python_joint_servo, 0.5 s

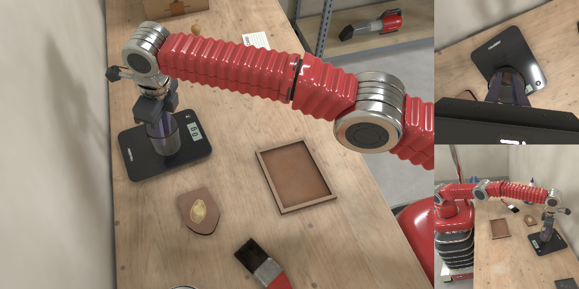R joints -60 65 22 0 86 0, 432 696 931, 6 9 -99, 86 -51 1, 24. Camera -129 623 1627, 58 -6 -81, -20 -98 -7
arm.servo_j([-1.039, 1.143, 0.389, -0.007, 1.501, 0.002])
arm.gripper.move(0.024)

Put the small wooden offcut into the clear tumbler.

arm.servo_j([-1.039, 1.169, 0.382, -0.005, 1.490, 0.002])
arm.gripper.move(0.022)
